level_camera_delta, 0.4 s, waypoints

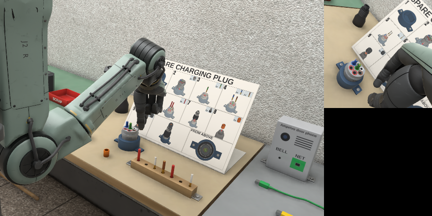R -13 378 847, 0 100 1, 19 -1 98, 5, tips 19 39 149, 21 74 150, 8 53 88, -13 49 79. Camera 504, 4 36 93, 99 -12 0

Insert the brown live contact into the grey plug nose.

R570535396499500500499t500500500i500499500m500500502r500500500
